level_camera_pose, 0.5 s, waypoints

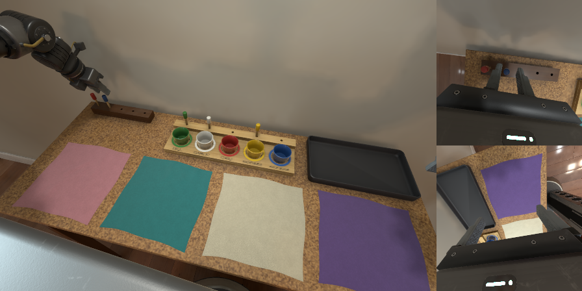R 413 350 171, 1 100 0, -26 0 -96, 110. L -433 481 653, 13 91 40, 95 0 -31, 31. Base. Head 16 51. Camera 1443, 0 78 63, 100 0 0
R603588293501600500474500404110 L392620413513591540595500469031 B500500500 E500500

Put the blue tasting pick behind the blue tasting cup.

L392630413513590541595500469031
